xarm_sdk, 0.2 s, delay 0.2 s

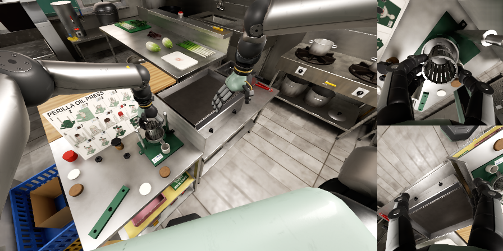R 514 -302 332, 0 0 -100, 0 100 0, 126, tips 0 -75 145, 23 74 147, 0 74 147, -23 74 147. L 621 60 161, 0 1 -100, -40 -92 0, 63, tips 0 41 145, 23 -33 146, 0 -40 146, -23 -32 146. Base. Camera 131 -20 726, 61 -15 -78, -24 -97 0
right.set_servo_cartesian([514.2, -302.2, 331.9, 179.9, -0.1, 180.0])
right.set_gripper_position(850)
right.move_thumb(0.0, -75.3, 145.1)
right.move_index(23.0, 73.6, 146.7)
right.move_middle(0.0, 73.6, 146.7)
right.move_ring(-23.0, 73.6, 146.7)
left.set_servo_cartesian([621.3, 59.9, 161.3, -179.8, 0.4, -23.4])
left.set_gripper_position(424)
left.move_thumb(0.0, 40.7, 144.8)
left.move_index(23.0, -32.8, 146.2)
left.move_middle(0.0, -40.0, 146.5)
left.move_ring(-23.0, -32.3, 146.1)
base.move(0.0, 0.0, 0.0)

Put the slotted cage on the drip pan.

right.set_servo_cartesian([513.8, -302.4, 332.1, 180.0, 0.0, 180.0])
left.set_servo_cartesian([621.5, 59.4, 156.3, -179.8, 0.3, -23.4])
left.set_gripper_position(327)
left.move_thumb(0.0, 20.2, 141.0)
left.move_index(23.0, -23.1, 144.4)
left.move_middle(0.0, -25.1, 144.6)
left.move_ring(-23.0, -22.7, 144.3)
base.move(-0.1, -0.1, 0.0)
